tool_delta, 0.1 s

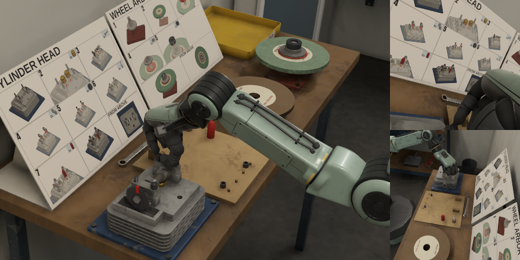R -29 807 1119, -4 100 6, -53 -7 84, 5, tips 22 39 129, 24 74 130, 8 53 90, -13 48 80. Camera 918, 3 55 84, 100 -5 0

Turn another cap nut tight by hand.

R500500500500500500499t500500500i500500500m500500500r500500500
